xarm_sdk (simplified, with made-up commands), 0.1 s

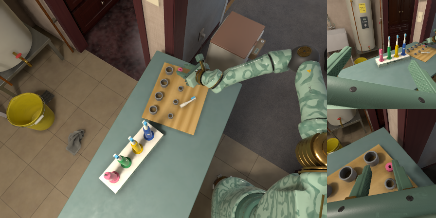R 483 -617 928, 63 -53 -56, -63 -77 1, 39. L 427 233 1209, 60 -79 -7, -78 -57 -28, 110. Base. Camera 487 -94 1781, 7 -35 -93, -99 -11 -3
right.set_servo_cartesian([483.2, -617.1, 928.1, 178.9, -55.6, -38.5])
right.set_gripper_position(305)
left.set_servo_cartesian([426.8, 233.1, 1208.7, -104.2, -73.4, -129.1])
left.set_gripper_position(850)
base.move(0.0, 0.0, 0.0)

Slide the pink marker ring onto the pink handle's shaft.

right.set_servo_cartesian([484.4, -637.0, 913.0, 178.9, -55.5, -38.3])
left.set_servo_cartesian([427.1, 233.3, 1208.5, -104.2, -73.4, -129.1])
base.move(-0.1, 0.0, 0.0)
